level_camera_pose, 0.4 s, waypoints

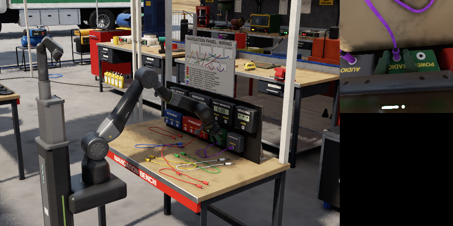R 268 811 2221, 39 87 29, -60 0 80, 28. Base. Camera 878, 0 28 96, 100 0 0
R567703805539587529440500580028 B500500500

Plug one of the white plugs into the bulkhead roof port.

R557692792542587525449500586028
